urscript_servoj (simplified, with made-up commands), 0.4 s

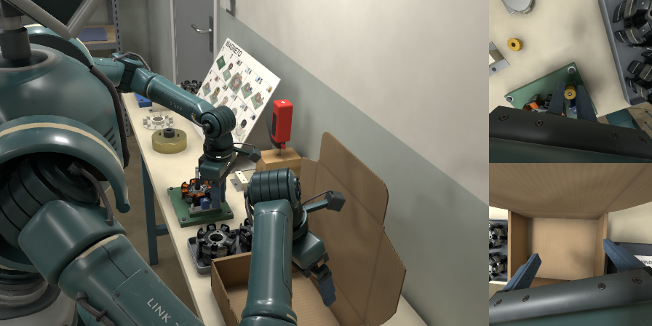R joints 46 50 -53 129 -127 93 49, 417 -178 148, 36 10 -93, 26 -97 0, 110. L joints 59 55 -80 113 -113 83 20, 390 227 46, 1 0 -100, -63 -78 0, 20. Torso joints 472. Base. Camera 95 -741 720, 30 82 -49, 94 -33 3
right: servoj([0.8085, 0.8728, -0.9177, 2.2491, -2.2216, 1.6233, 0.8504])
right: rq_move(0)
left: servoj([1.0271, 0.9548, -1.3957, 1.9802, -1.9695, 1.4424, 0.3445])
left: rq_move(210)
set_torso([0.472])
set_base([0.000, 0.000, 0.0000])

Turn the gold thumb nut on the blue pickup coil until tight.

left: servoj([0.9698, 0.9496, -1.3237, 1.9765, -1.9893, 1.4759, 0.8726])
left: rq_move(175)
set_base([0.000, 0.000, -0.0003])
